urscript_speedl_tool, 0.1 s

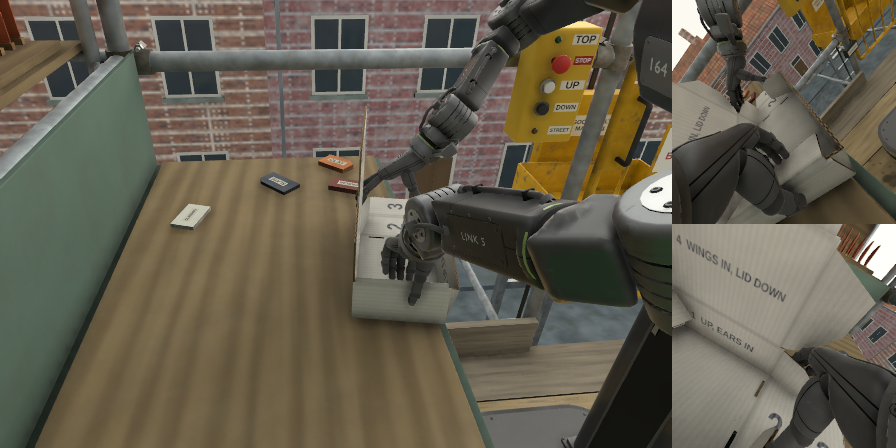R 114 487 784, -3 97 -26, -99 0 12, 81, tips 11 -22 97, 18 102 96, 3 101 98, -10 96 99, -24 94 81. L 121 487 560, -10 99 -7, 4 -6 -100, 44, tips 12 -10 105, 18 -65 105, 3 -67 104, -11 -64 102, -23 -62 92. Base. Camera 559, 1 56 83, 100 -1 0

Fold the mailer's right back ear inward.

speedl(in_tool([0.000, 0.000, 0.000, 0.00, 0.00, 0.00]), a=5) # right
rq_move(0) # right
set_thumb([0.000, 0.000, 0.000]) # right
set_index([0.000, 0.000, 0.000]) # right
set_middle([0.000, 0.000, 0.000]) # right
set_ring([0.000, 0.000, 0.000]) # right
set_little([0.000, 0.000, 0.000]) # right
speedl(in_tool([0.002, 0.001, 0.012, -0.06, -0.04, -0.01]), a=5) # left
rq_move(160) # left
set_thumb([0.000, 0.000, 0.000]) # left
set_index([0.000, 0.000, 0.000]) # left
set_middle([0.000, 0.000, 0.000]) # left
set_ring([0.000, 0.000, 0.000]) # left
set_little([0.000, 0.000, 0.000]) # left
set_base([0.000, 0.000, 0.00])
